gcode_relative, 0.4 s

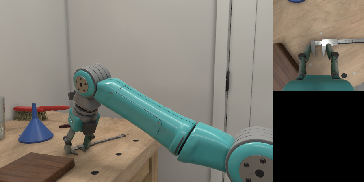R 944 507 18, 46 14 -88, 30 -95 0, 49. Camera 268 571 272, 93 -35 -14, -35 -94 -1

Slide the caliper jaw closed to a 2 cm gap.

G91 G1 X-2.9 Y6.6 Z2.2 A0.0 B0.0 C0.0 S47.8
